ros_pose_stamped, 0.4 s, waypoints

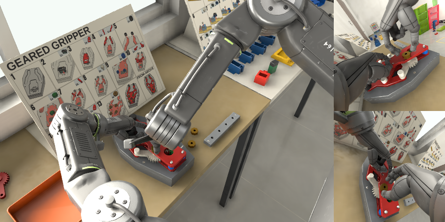R 493 -51 90, 0 0 -100, 72 -69 0, 26, tips 12 20 104, 20 59 105, 5 59 105, -8 34 55, -18 32 50. L 558 -42 53, -32 -17 -93, 14 97 -22, 0, tips 27 -65 79, 25 -93 102, 4 -33 53, -8 -32 49, -19 -32 46. Base. Camera 200 315 701, 40 -57 -72, -81 -59 1
right_pose: {position: {x: 0.4934, y: -0.0506, z: 0.0904}, orientation: {x: -0.920, y: -0.391, z: 0.000, w: 0.000}}
right_gripper: {position: 0.0264}
right_thumb: {thumb_x: 0.0124, thumb_y: 0.0200, thumb_z: 0.1043}
right_index: {index_x: 0.0196, index_y: 0.0589, index_z: 0.1053}
right_middle: {middle_x: 0.0054, middle_y: 0.0591, middle_z: 0.1049}
right_ring: {ring_x: -0.0085, ring_y: 0.0341, ring_z: 0.0551}
right_little: {little_x: -0.0180, little_y: 0.0324, little_z: 0.0496}
left_pose: {position: {x: 0.5578, y: -0.0421, z: 0.0530}, orientation: {x: -0.085, y: -0.980, z: 0.098, w: 0.154}}
left_gripper: {position: 0.0000}
left_thumb: {thumb_x: 0.0271, thumb_y: -0.0651, thumb_z: 0.0795}
left_index: {index_x: 0.0245, index_y: -0.0929, index_z: 0.1015}
left_middle: {middle_x: 0.0045, middle_y: -0.0334, middle_z: 0.0534}
left_ring: {ring_x: -0.0084, ring_y: -0.0317, ring_z: 0.0494}
left_little: {little_x: -0.0186, little_y: -0.0315, little_z: 0.0458}
base: {forward: 0.0000, left: 0.0000, turn_left: 0.000}

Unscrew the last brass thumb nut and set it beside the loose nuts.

right_pose: {position: {x: 0.4935, y: -0.0509, z: 0.0762}, orientation: {x: -0.920, y: -0.391, z: -0.001, w: 0.001}}
right_gripper: {position: 0.0267}
right_thumb: {thumb_x: 0.0125, thumb_y: 0.0198, thumb_z: 0.1044}
right_index: {index_x: 0.0196, index_y: 0.0588, index_z: 0.1054}
right_ring: {ring_x: -0.0085, ring_y: 0.0340, ring_z: 0.0545}
right_little: {little_x: -0.0174, little_y: 0.0324, little_z: 0.0491}
left_pose: {position: {x: 0.5578, y: -0.0415, z: 0.0503}, orientation: {x: -0.084, y: -0.980, z: 0.093, w: 0.153}}
left_thumb: {thumb_x: 0.0270, thumb_y: -0.0651, thumb_z: 0.0794}
left_index: {index_x: 0.0227, index_y: -0.0876, index_z: 0.1034}
left_middle: {middle_x: 0.0044, middle_y: -0.0334, middle_z: 0.0533}
left_ring: {ring_x: -0.0084, ring_y: -0.0319, ring_z: 0.0497}
left_little: {little_x: -0.0182, little_y: -0.0318, little_z: 0.0463}
